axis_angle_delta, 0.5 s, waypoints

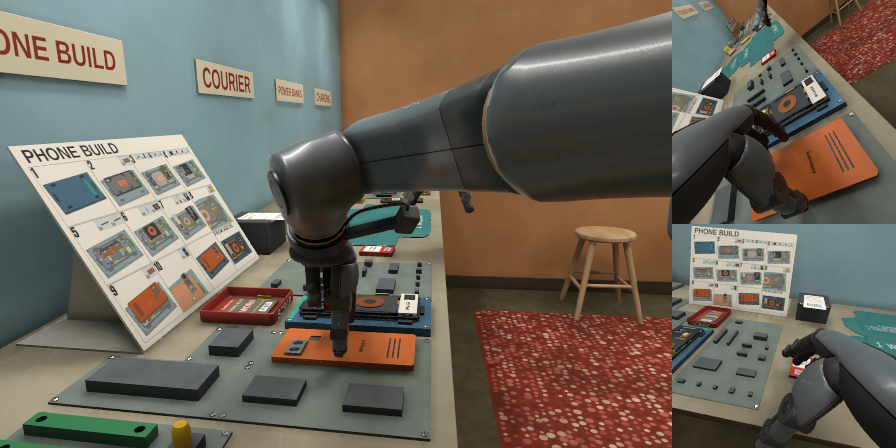R 456 -326 910, 4 52 -85, 100 -8 0, 96, tips 17 -13 122, 29 106 123, 6 107 125, -18 107 121. L 547 107 837, -1 0 -100, -23 97 0, 47, tips 17 -3 123, 27 -89 125, 6 -43 75, -13 -40 67. Base. Camera 404 633 1083, 26 -94 -21, -97 -26 -3

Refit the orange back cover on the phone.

right position: 0.0 0.0 0.0; thumb: 0.0 0.0 0.0; index: 0.0 0.0 0.0; ring: 0.0 0.0 0.0
left position: 0.1 0.1 -1.1; rotation: 0.93 -0.11 -0.35 0.8; gripper: 4.7; thumb: 0.0 0.0 0.0; index: 0.0 0.0 0.0; middle: 0.0 0.0 -0.1; ring: 0.0 0.0 0.0
